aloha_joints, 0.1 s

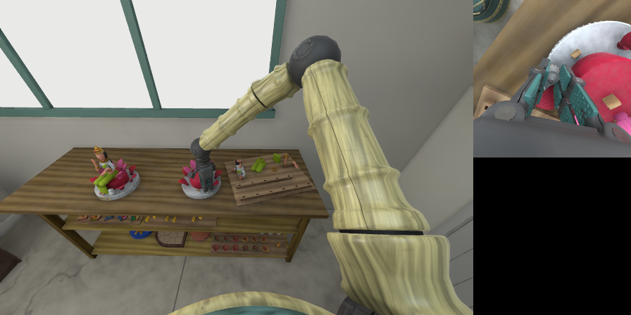R joints 122 17 34 103 -60 -45 -44, 733 -79 69, 0 -1 -100, 98 20 0, 18. Torso joints 641. Base. Head -19 38. Camera 132 -28 703, 75 -25 -61, -32 -95 0
[2.124, 0.299, 0.601, 1.790, -1.050, -0.785, -0.774, 0.16, 0.641, 0.000, 0.000, 0.000, -0.329, 0.660]

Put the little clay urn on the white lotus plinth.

[2.124, 0.299, 0.600, 1.792, -1.050, -0.784, -0.772, 0.30, 0.641, 0.000, 0.000, 0.000, -0.328, 0.660]
